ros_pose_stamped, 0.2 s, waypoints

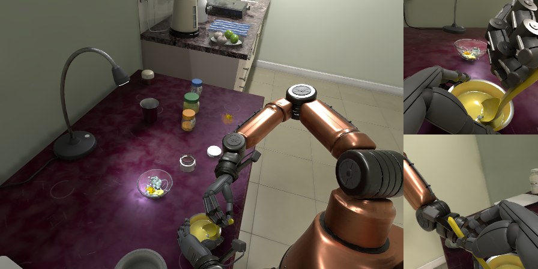R 362 -123 128, -24 91 -34, 92 33 22, 0, tips 12 32 104, 18 45 106, 4 44 106, -11 43 102. L 407 -147 33, -38 -72 -57, -88 47 0, 81, tips 14 10 103, 20 -91 104, 4 -84 106, -10 -81 102. Camera 480 164 634, -10 -76 -65, -99 7 8
right_pose: {position: {x: 0.3619, y: -0.1231, z: 0.1284}, orientation: {x: -0.418, y: -0.705, z: -0.401, w: 0.410}}
right_gripper: {position: 0.0001}
right_thumb: {thumb_x: 0.0122, thumb_y: 0.0322, thumb_z: 0.1044}
right_index: {index_x: 0.0183, index_y: 0.0453, index_z: 0.1057}
right_middle: {middle_x: 0.0039, middle_y: 0.0444, middle_z: 0.1058}
right_ring: {ring_x: -0.0112, ring_y: 0.0427, ring_z: 0.1021}
left_pose: {position: {x: 0.4069, y: -0.1471, z: 0.0335}, orientation: {x: 0.459, y: -0.760, z: 0.237, w: 0.396}}
left_gripper: {position: 0.0806}
left_thumb: {thumb_x: 0.0135, thumb_y: 0.0102, thumb_z: 0.1030}
left_index: {index_x: 0.0197, index_y: -0.0906, index_z: 0.1037}
left_middle: {middle_x: 0.0041, middle_y: -0.0845, middle_z: 0.1062}
left_ring: {ring_x: -0.0104, ring_y: -0.0815, ring_z: 0.1022}

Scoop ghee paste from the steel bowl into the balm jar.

right_pose: {position: {x: 0.3603, y: -0.1244, z: 0.1314}, orientation: {x: -0.410, y: -0.701, z: -0.413, w: 0.411}}
right_gripper: {position: 0.0000}
right_thumb: {thumb_x: 0.0104, thumb_y: 0.0600, thumb_z: 0.0902}
right_index: {index_x: 0.0156, index_y: 0.0252, index_z: 0.0956}
right_middle: {middle_x: 0.0041, middle_y: 0.0384, middle_z: 0.1031}
right_ring: {ring_x: -0.0101, ring_y: 0.0380, ring_z: 0.0998}
left_pose: {position: {x: 0.4067, y: -0.1470, z: 0.0315}, orientation: {x: 0.460, y: -0.759, z: 0.234, w: 0.396}}
left_gripper: {position: 0.0701}
left_thumb: {thumb_x: 0.0128, thumb_y: 0.0009, thumb_z: 0.1047}
left_index: {index_x: 0.0172, index_y: -0.0759, index_z: 0.1076}
left_middle: {middle_x: 0.0050, middle_y: -0.0800, middle_z: 0.1060}
left_ring: {ring_x: -0.0101, ring_y: -0.0818, ring_z: 0.1030}
